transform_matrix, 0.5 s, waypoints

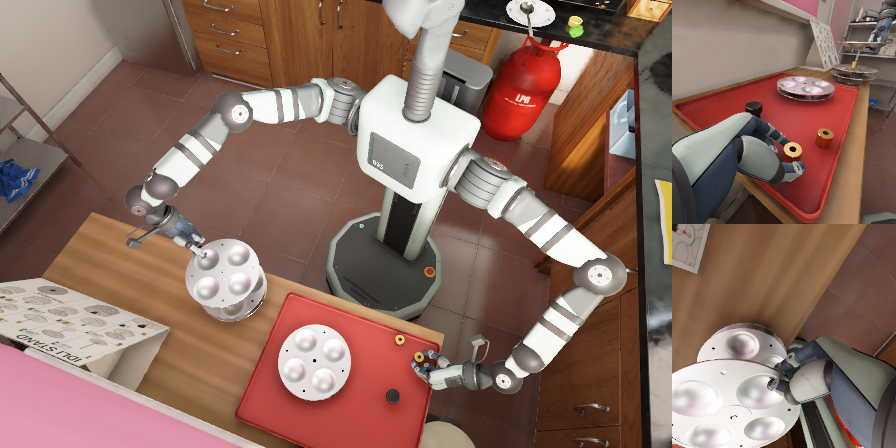R 582 -252 144, -4 88 -47, -22 -47 -86, 0, tips 12 30 104, 19 39 104, 5 40 104, -8 36 47. L 421 324 24, -20 -74 -64, -96 26 0, 15, tips 13 -20 105, 13 -58 105, 5 -37 62, -8 -34 55. Base. Camera 707 274 1049, -39 -30 -87, -62 78 0
right matrix: 0.973 -0.225 -0.044 0.582 -0.068 -0.466 0.882 -0.252 -0.219 -0.856 -0.469 0.144; gripper: 0.000; thumb: 0.012 0.030 0.104; index: 0.019 0.039 0.104; middle: 0.005 0.040 0.104; ring: -0.008 0.036 0.047
left matrix: -0.168 -0.964 -0.204 0.421 -0.614 0.265 -0.744 0.324 0.771 0.000 -0.636 0.024; gripper: 0.015; thumb: 0.013 -0.020 0.105; index: 0.013 -0.058 0.105; middle: 0.005 -0.037 0.062; ring: -0.008 -0.034 0.055
base: 0.000 0.000 0.000

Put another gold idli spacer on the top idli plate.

right matrix: 0.974 -0.224 -0.044 0.582 -0.066 -0.461 0.885 -0.252 -0.218 -0.859 -0.464 0.139; thumb: 0.017 0.058 0.090; index: 0.015 0.025 0.097; middle: 0.003 0.027 0.095; ring: -0.008 0.035 0.047
left matrix: -0.168 -0.964 -0.204 0.420 -0.614 0.265 -0.744 0.324 0.771 0.000 -0.636 0.024; gripper: 0.000; thumb: 0.013 -0.030 0.103; index: 0.014 -0.048 0.103; middle: 0.005 -0.037 0.061; ring: -0.008 -0.034 0.054
